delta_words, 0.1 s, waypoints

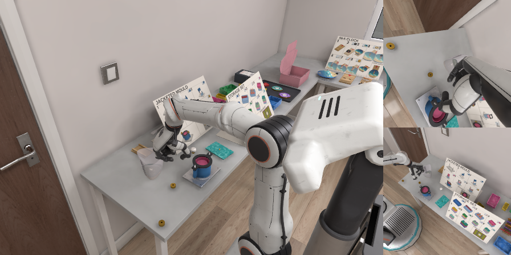R -50 738 851, 46 87 17, -88 41 24, 20, tips 24 37 154, 24 95 156, 9 61 105, -14 57 93, -30 56 84. Base. Camera 879, 0 56 83, 100 -1 0

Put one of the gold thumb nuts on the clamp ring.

R left 13 near 9 tipaway 3 ccw 6 tipleft 7 close 1t500500500i500501500m500500501r500500500l501500500 B500501500
